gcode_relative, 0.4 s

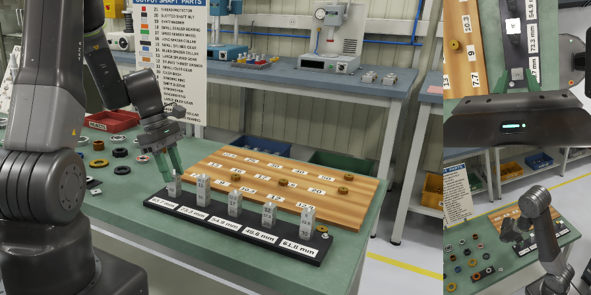R 419 4 61, 0 -37 -93, -100 0 0, 36. Base. Camera -263 -513 468, 81 45 -37, 50 -87 2

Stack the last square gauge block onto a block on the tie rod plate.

G91 G1 X-1.8 Y5.7 Z24.5 A0.0 B0.1 C-0.5 S35.5
